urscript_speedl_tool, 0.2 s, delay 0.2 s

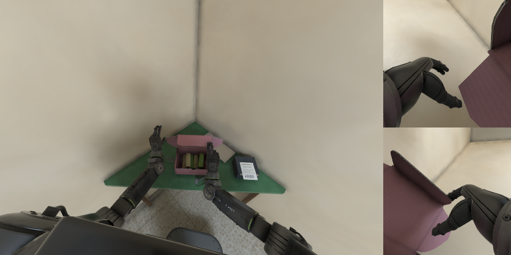R 94 591 378, 4 25 97, 1 -97 25, 77, tips 13 -4 105, 20 85 106, 5 86 105, -8 34 55, -18 33 49. L -175 570 483, 9 23 97, 19 95 -24, 72, tips 13 3 104, 20 -81 105, 6 -82 105, -8 -34 55, -18 -33 50. Base. Camera 771, 0 73 68, 100 0 0

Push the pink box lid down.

speedl(in_tool([-0.172, 0.055, 0.139, 0.07, 0.10, 0.38]), a=5) # right
rq_move(40) # right
set_thumb([0.000, 0.000, 0.000]) # right
set_index([0.000, 0.000, 0.000]) # right
set_middle([0.000, 0.000, 0.000]) # right
set_ring([0.000, 0.001, -0.007]) # right
set_little([-0.001, 0.000, -0.008]) # right
speedl(in_tool([0.002, 0.000, 0.000, 0.00, 0.00, 0.00]), a=5) # left
rq_move(27) # left
set_thumb([0.000, 0.000, 0.000]) # left
set_index([0.000, 0.000, 0.000]) # left
set_middle([0.000, 0.000, 0.000]) # left
set_ring([0.000, 0.000, 0.000]) # left
set_little([0.000, 0.000, 0.000]) # left
set_base([0.000, 0.000, 0.00])
